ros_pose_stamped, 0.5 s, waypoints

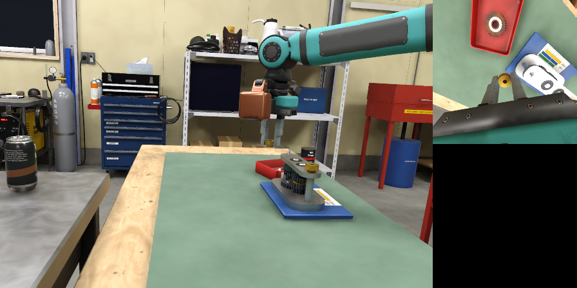R 435 -651 932, 1 -1 -100, -48 88 -1, 25. Camera 951 54 1098, -44 -87 -21, -90 44 5
pose: {position: {x: 0.4346, y: -0.6507, z: 0.9324}, orientation: {x: -0.249, y: 0.969, z: -0.004, w: 0.002}}
gripper: {position: 0.0250}

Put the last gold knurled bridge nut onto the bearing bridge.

pose: {position: {x: 0.4186, y: -0.6049, z: 0.9414}, orientation: {x: -0.733, y: 0.680, z: -0.001, w: 0.000}}
gripper: {position: 0.0002}
